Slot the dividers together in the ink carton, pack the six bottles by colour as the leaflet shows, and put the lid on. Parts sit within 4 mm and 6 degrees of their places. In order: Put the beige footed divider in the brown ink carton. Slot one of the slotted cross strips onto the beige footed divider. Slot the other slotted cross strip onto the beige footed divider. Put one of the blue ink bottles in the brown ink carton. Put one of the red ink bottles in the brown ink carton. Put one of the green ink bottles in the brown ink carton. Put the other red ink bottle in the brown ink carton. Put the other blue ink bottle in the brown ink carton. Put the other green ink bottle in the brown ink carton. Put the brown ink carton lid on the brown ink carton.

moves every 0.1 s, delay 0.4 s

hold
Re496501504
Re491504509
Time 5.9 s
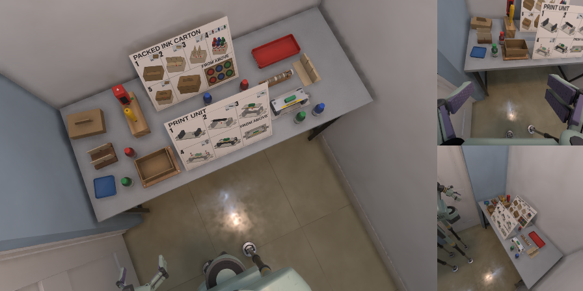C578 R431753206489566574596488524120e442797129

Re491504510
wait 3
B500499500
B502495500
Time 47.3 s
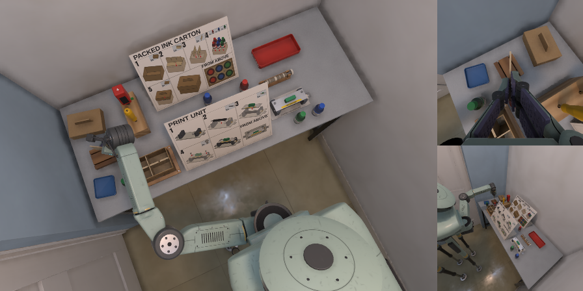C578 R387775307449586507514500599002e452742222

R531501491500519499500
R532501491500520499500
R530501491500520499500
R529502491500520499500
R529503492500519499500
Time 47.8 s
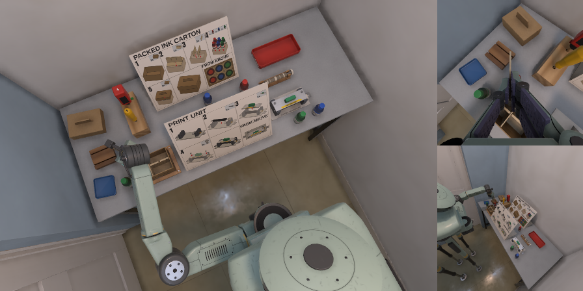C578 R403774302455586524547500588002e456746204

R529503492500519499500
R527504493500520499500
R525506493500519499500
R521508494500515499500
R516509495500510499500
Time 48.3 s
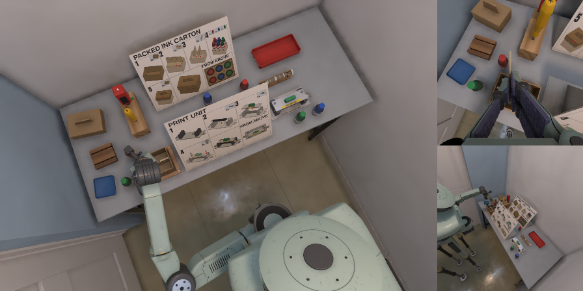C578 R421775297468586539577500563002e461754190

R509506498
hold
hold
hold
R500509498504500502500
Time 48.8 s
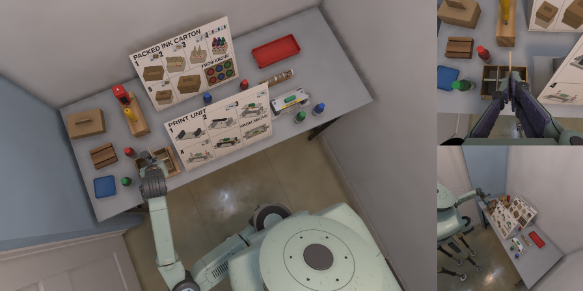C578 R432779294479586546591500542002e464761185

R501516497508501504500
R501517497
R501514499
R500511500500500500500
R500509500
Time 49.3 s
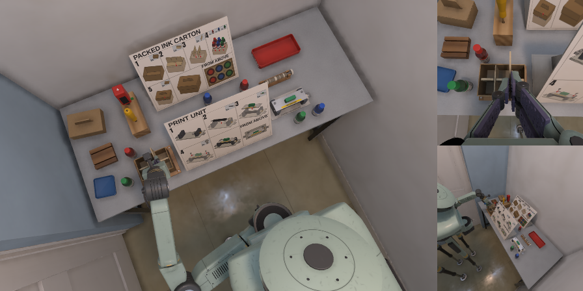C578 R433782293479585549591499541002e464763183

R500505498
R501503498
R500505499498500499500
R499509502496500498500
R498513504495500498500
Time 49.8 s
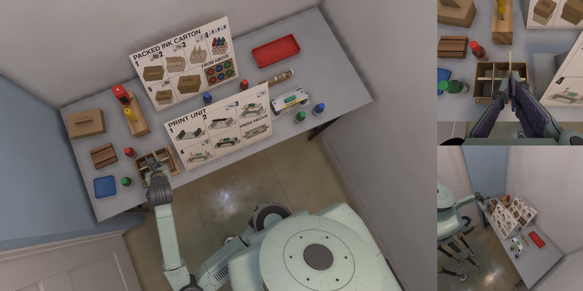C578 R433788293478582552592499540002e467771179

R499516504495500498500
R499516503
R499517501
R500517500499500500500
R500517500
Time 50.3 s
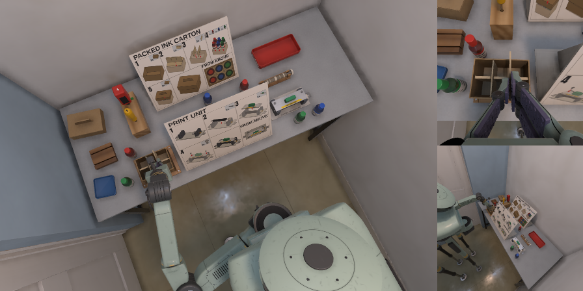C578 R432792293480585548592499540002e466771181

R500514500
R500512500
R500508500
R501505500
R501503500
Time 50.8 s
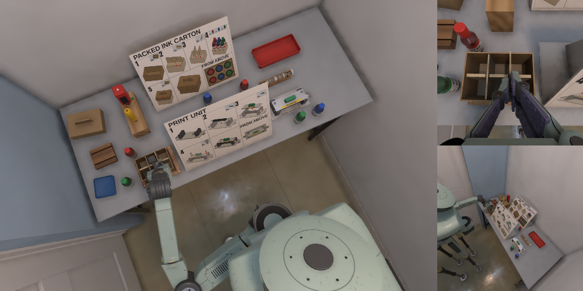C578 R432801294480587546592500540002e465773182

R500502500
hold
hold
R500502500500500500510
R500502500500500500508
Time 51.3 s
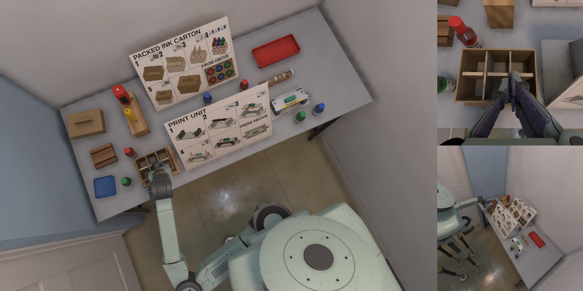C578 R432804294480587546592500540002e466776181

hold
hold
hold
hold
R501494500
R501481498
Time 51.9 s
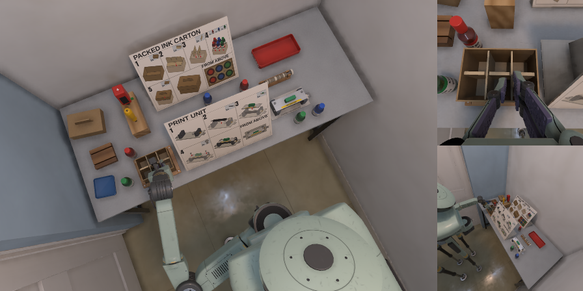C578 R432804293480586546592500540014e466776181

R499466499499498499500
R495455503498496499500
R487455514497494498538
R478462527495492498500
R473469537493490497500
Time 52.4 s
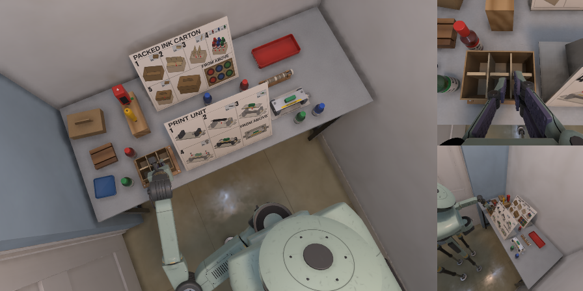C578 R432799293480587546591500540014e466774181

R473473542493489496500
R476475545493488495500
R481477548492488495500
R490481551492489495500
R502485553492490495500
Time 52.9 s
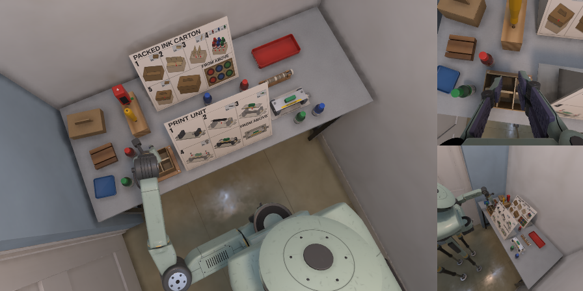C578 R423779305479591535585499553034e457755197

R515491552493490495500
R528497548493490495500
R536504544494490494500
R542508539495491495500
R544512533496493496500e507504536
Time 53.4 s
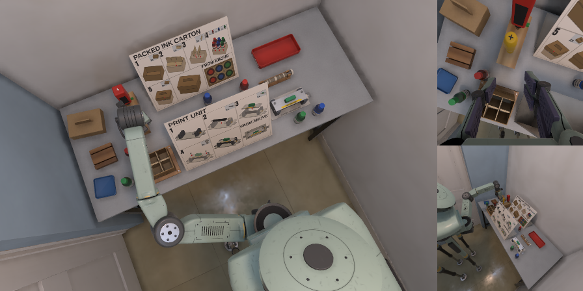C578 R418768331484597518573499568052e452739234

R546514531497494496500
R546517528498495497500
R547519526499496498500
R549522525500497499500
R546523523501499501500
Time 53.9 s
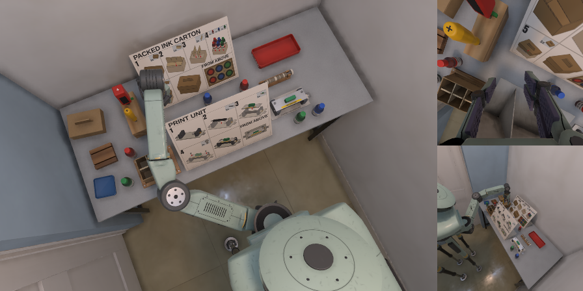C578 R439771352492599506562500579052e457736261

R546525522502500503500
R547526522504502505500
R541524519504502505500
R533520514504502504500
R521514509503502503500
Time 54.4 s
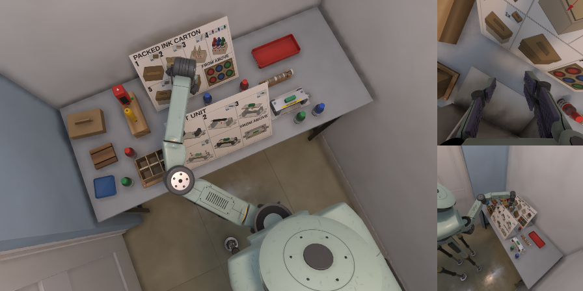C578 R464782365492600505557500582052e460739273

R509505504
R502501501
hold
hold
R499508499
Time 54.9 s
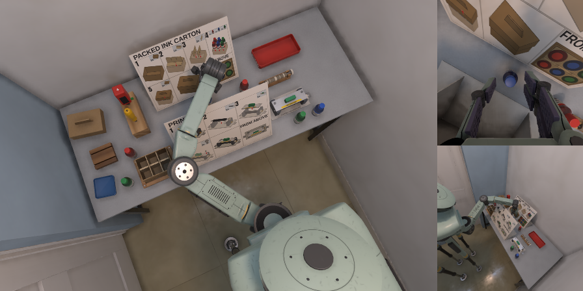C578 R481792373484598511560501580052e463741280

R499516499500500499486
R498517499
R499511500500500500500
R499509501
R499509501
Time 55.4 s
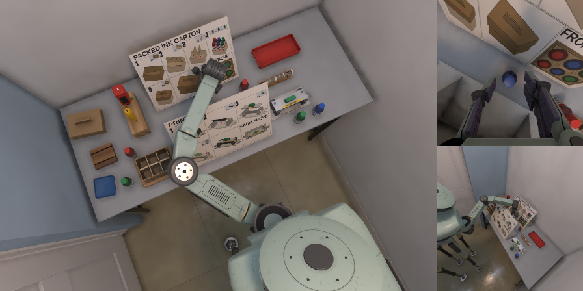C578 R481795372485598511560500580052e463741280

R499508501
R499505500
hold
hold
R500500501500500500462
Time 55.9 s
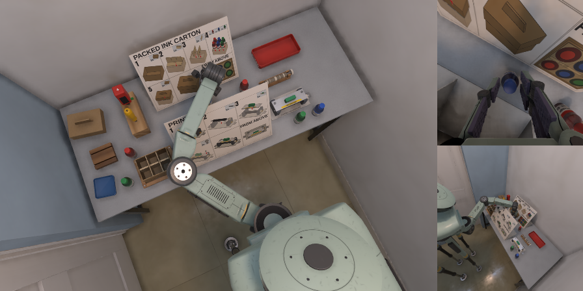C578 R480801373485598511560500580038e461745280

hold
hold
hold
hold
hold
hold
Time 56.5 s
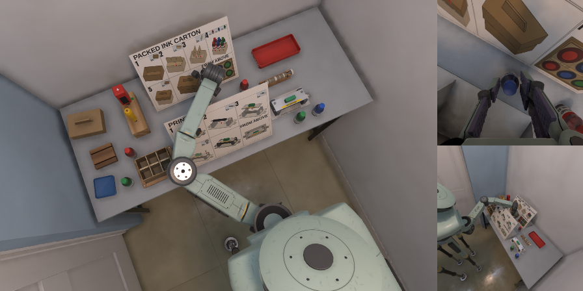C578 R480802373485598511560500580032e461745280

hold
R500498500
R500488500
R500474500
R500458499
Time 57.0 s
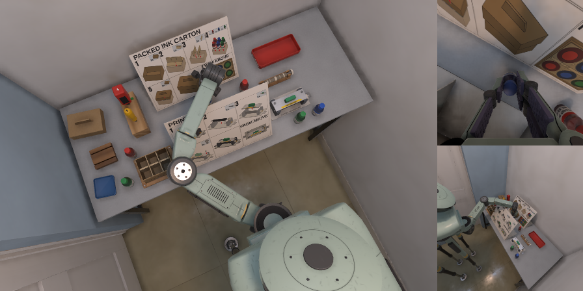C578 R480802373485598511560500580023e461745280

R500449499
R500451500
R501458501
R501475501
R500491500
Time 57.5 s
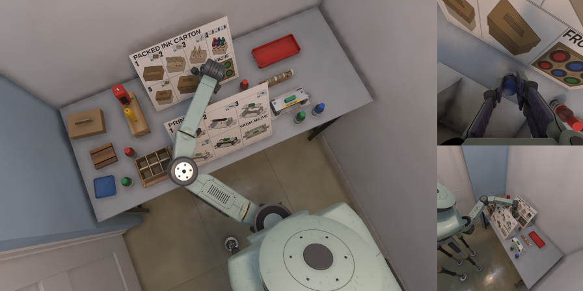C578 R480792373485598511560500580023e463741280

hold
hold
R492494495500504500500
R484488490500508500500e492501488
R472485482500511500500
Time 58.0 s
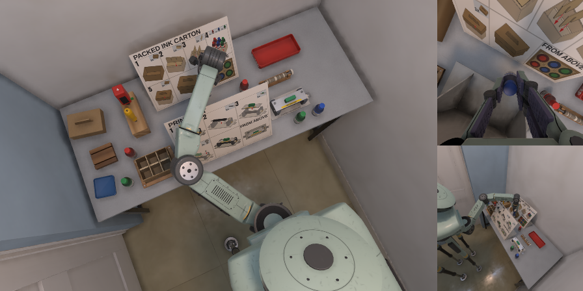C578 R480774373485598511560500580023e467733280

R463487476500512500500
R459488474500511499500
R458489472499509500500
R459491473499506500500
R458492473500504500500
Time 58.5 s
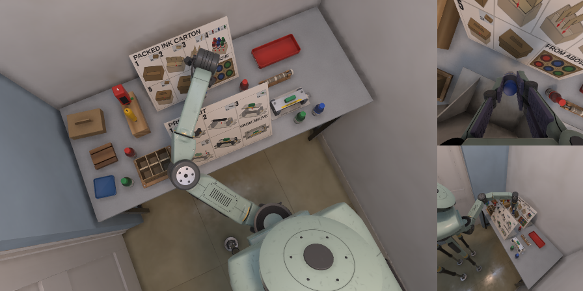C578 R473771369486598512568500574023e464733275

R458493472500502500500
R457494471500501501500
R458494471
R459495471
R459496471500499500500
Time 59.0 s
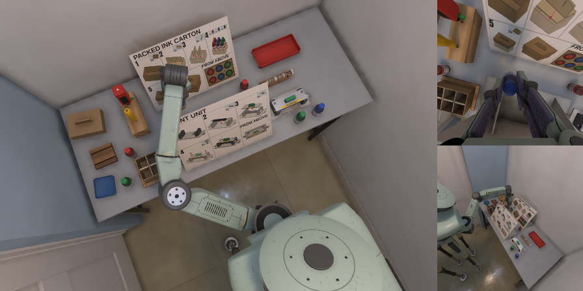C578 R452766355489598514578500563023e457734260

R460496470500498500500
R458498469
R461500472500499501500
R465504480
R473506490
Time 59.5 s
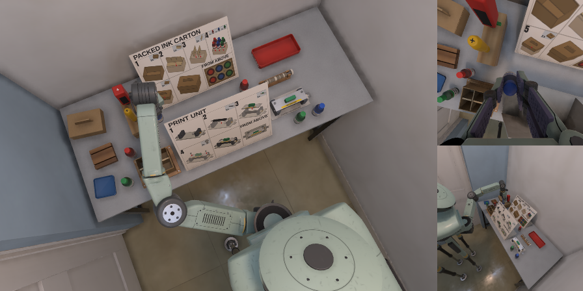C578 R430763340489598515578500562023e454735248

R485504497
R495501500
hold
hold
R500500500 B499500500
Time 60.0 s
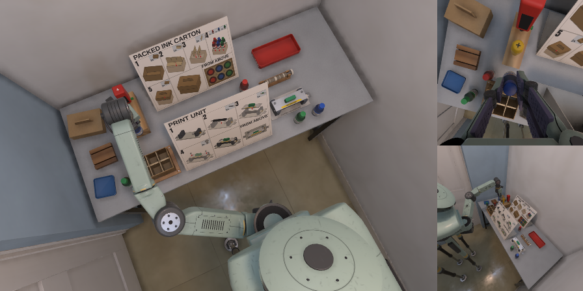C578 R410764327488598515577500564023e453737242

B492498500
B480493500
B465488500
B453485500
B446483500
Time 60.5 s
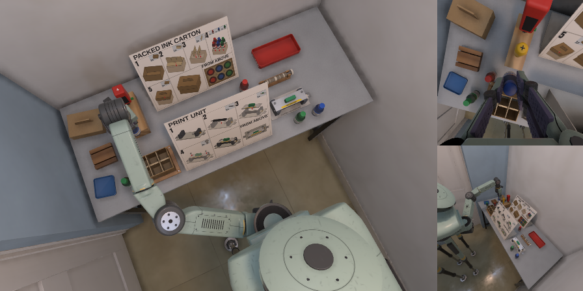C578 R409764327488598514577500564023e453737242

B444482500
B446483500
B451485500
B461488500
B475492500
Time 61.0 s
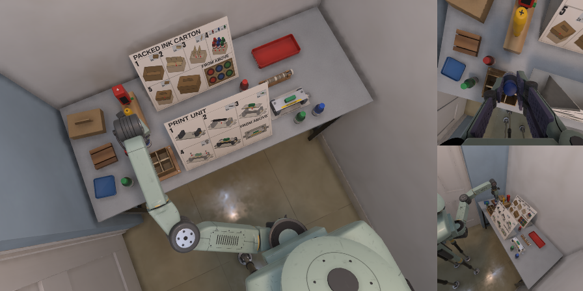C578 R422764313488598514577500564023e466737228

hold
hold
R499501501499500499500
hold
hold
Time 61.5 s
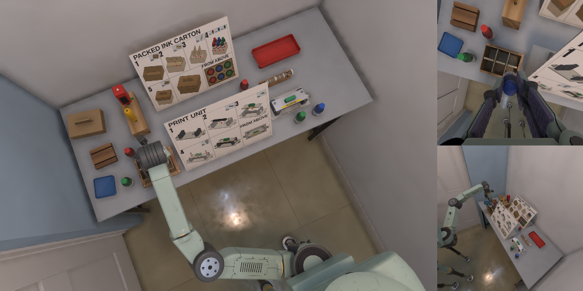C578 R440764294487598515577500564023e483737209

hold
hold
hold
hold
R490503504498500498500
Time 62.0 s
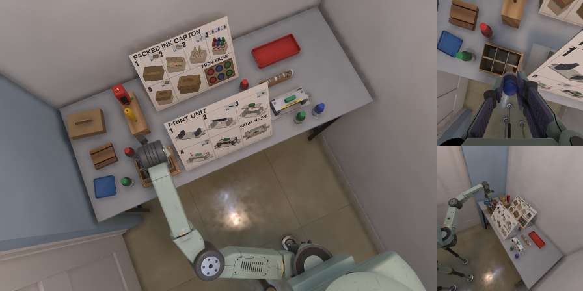C578 R439764295488598514577500564023e483737211

R479508509496501497500
R468515516497503498500
R463518518499504500500
R469520515502505502500
R480518510503505504500
R490511504
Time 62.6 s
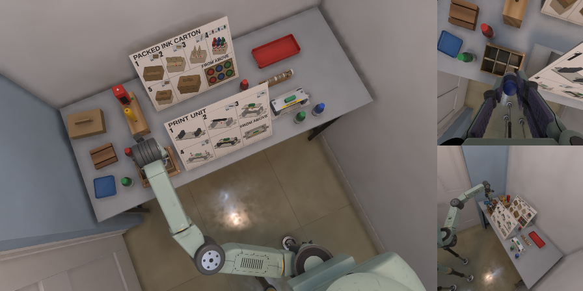C578 R435766296491599511577500563023e483738217

R497503501
R500500500501500501500
hold
hold
R500508501502500501500
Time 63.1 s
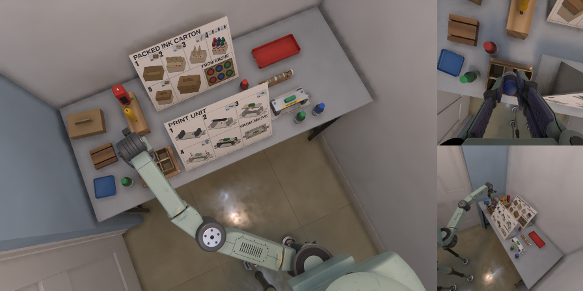C578 R422775303490599514582500557023e485743230

R500517501503500502500
R500519500503500502500
R501514500
R501512500
R500514500
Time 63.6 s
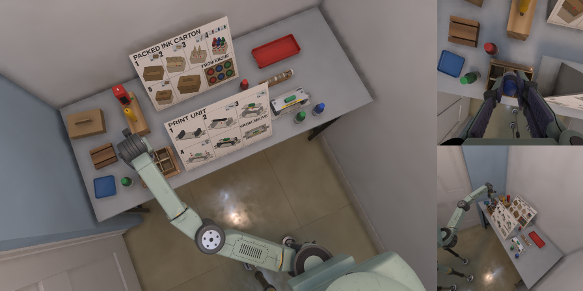C578 R422776303489598515582500557023e484743227

R500517500
R500522500
R500525500
R500525500
R500522499
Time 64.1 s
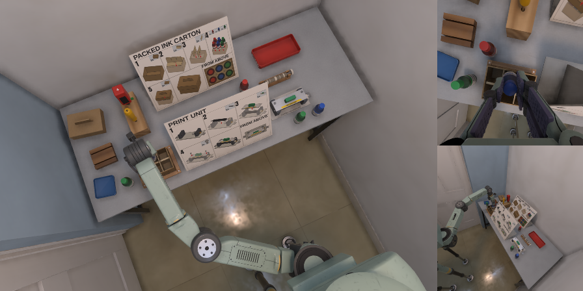C578 R422784303487598518582500557023e481748221

R500516499
R501509500
R501504500
R500502500
hold
